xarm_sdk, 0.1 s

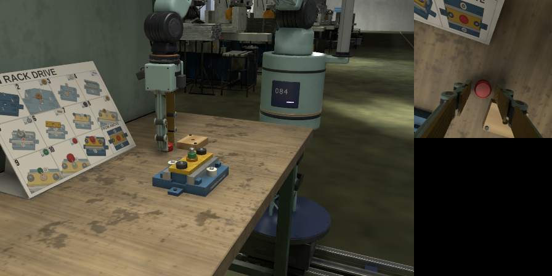R 844 -201 33, 0 0 -100, -98 -18 0, 56. Base. Camera 1849 387 401, -87 -39 -30, -41 91 1
arm.set_servo_cartesian([843.9, -201.4, 33.1, 179.8, 0.1, -79.6])
arm.set_gripper_position(270)
base.move(0.0, 0.0, 0.0)

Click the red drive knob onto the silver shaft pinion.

arm.set_servo_cartesian([843.9, -201.5, 33.1, 179.8, 0.1, -79.6])
arm.set_gripper_position(140)
base.move(-0.1, 0.0, 0.0)
